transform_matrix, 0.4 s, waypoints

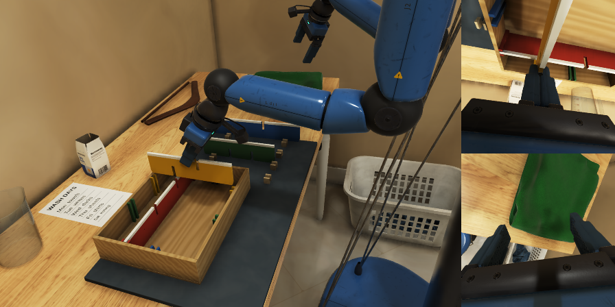R 456 -374 231, 44 -18 -88, 59 -68 44, 94. L 521 253 145, 50 7 -87, -14 99 -1, 5. Base. Camera 31 833 616, 45 -72 -53, -87 -49 -9
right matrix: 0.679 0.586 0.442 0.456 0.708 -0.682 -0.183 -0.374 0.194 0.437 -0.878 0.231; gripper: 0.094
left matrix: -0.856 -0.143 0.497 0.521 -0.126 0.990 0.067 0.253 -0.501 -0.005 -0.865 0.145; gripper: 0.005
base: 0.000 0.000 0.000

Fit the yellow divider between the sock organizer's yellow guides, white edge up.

right matrix: 0.673 0.598 0.436 0.456 0.714 -0.678 -0.172 -0.375 0.193 0.427 -0.883 0.231
left matrix: -0.857 -0.151 0.493 0.520 -0.130 0.988 0.078 0.257 -0.499 0.003 -0.867 0.140; gripper: 0.000
base: 0.000 -0.001 0.000
